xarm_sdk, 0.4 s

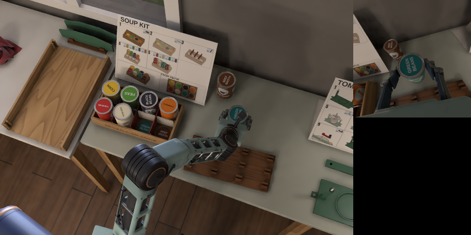R 616 -227 154, 71 -6 -70, -9 -100 0, 74. Camera -12 -242 1575, 37 15 -92, 26 -96 -6
arm.set_servo_cartesian([616.1, -227.4, 153.7, -179.9, -45.7, -5.0])
arm.set_gripper_position(453)

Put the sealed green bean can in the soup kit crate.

arm.set_servo_cartesian([581.8, -150.3, 200.7, -179.8, -46.0, 7.0])
arm.set_gripper_position(394)
